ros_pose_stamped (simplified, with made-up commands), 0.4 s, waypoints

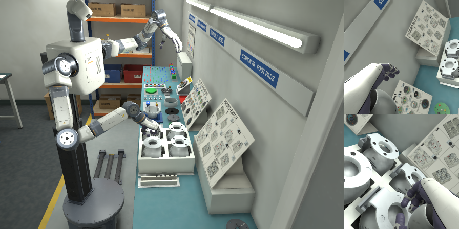R 499 -107 189, 0 0 -100, 87 49 1, 4, tips 18 33 107, 18 61 108, 6 44 74, -10 40 66, -21 39 59. L 470 343 572, 0 -1 -100, -93 38 0, 96, tips 15 21 118, 21 -114 119, 4 -115 121, -13 -115 117, -28 -113 96. Base. Camera 858 -1173 929, -20 86 -47, 97 24 4
right_pose: {position: {x: 0.4990, y: -0.1067, z: 0.1891}, orientation: {x: 0.505, y: 0.863, z: 0.003, w: 0.001}}
right_gripper: {position: 0.0043}
right_thumb: {thumb_x: 0.0178, thumb_y: 0.0330, thumb_z: 0.1065}
right_index: {index_x: 0.0179, index_y: 0.0611, index_z: 0.1082}
right_middle: {middle_x: 0.0065, middle_y: 0.0437, middle_z: 0.0739}
right_ring: {ring_x: -0.0100, ring_y: 0.0405, ring_z: 0.0656}
right_little: {little_x: -0.0210, little_y: 0.0395, little_z: 0.0592}
left_pose: {position: {x: 0.4701, y: 0.3435, z: 0.5720}, orientation: {x: 0.559, y: -0.829, z: 0.002, w: 0.002}}
left_gripper: {position: 0.0960}
left_thumb: {thumb_x: 0.0150, thumb_y: 0.0208, thumb_z: 0.1179}
left_index: {index_x: 0.0212, index_y: -0.1145, index_z: 0.1187}
left_middle: {middle_x: 0.0042, middle_y: -0.1151, middle_z: 0.1207}
left_ring: {ring_x: -0.0127, ring_y: -0.1153, ring_z: 0.1166}
left_little: {little_x: -0.0280, little_y: -0.1128, little_z: 0.0962}
base: {forward: 0.0000, left: 0.0000, turn_left: 0.000}

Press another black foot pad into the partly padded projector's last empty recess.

right_pose: {position: {x: 0.5508, y: -0.1948, z: 0.1832}, orientation: {x: 0.505, y: 0.863, z: 0.018, w: 0.012}}
right_gripper: {position: 0.0042}
right_thumb: {thumb_x: 0.0178, thumb_y: 0.0331, thumb_z: 0.1065}
right_index: {index_x: 0.0178, index_y: 0.0608, index_z: 0.1082}
right_middle: {middle_x: 0.0064, middle_y: 0.0437, middle_z: 0.0740}
right_ring: {ring_x: -0.0100, ring_y: 0.0404, ring_z: 0.0655}
right_little: {little_x: -0.0214, little_y: 0.0396, little_z: 0.0587}
left_pose: {position: {x: 0.4704, y: 0.3429, z: 0.5719}, orientation: {x: 0.559, y: -0.829, z: 0.001, w: 0.002}}
left_thumb: {thumb_x: 0.0151, thumb_y: 0.0209, thumb_z: 0.1179}
left_index: {index_x: 0.0213, index_y: -0.1152, index_z: 0.1181}
left_middle: {middle_x: 0.0043, middle_y: -0.1160, middle_z: 0.1199}
left_ring: {ring_x: -0.0126, ring_y: -0.1146, ring_z: 0.1170}
left_little: {little_x: -0.0280, little_y: -0.1128, little_z: 0.0963}
base: {forward: 0.0000, left: -0.0001, turn_left: 0.000}
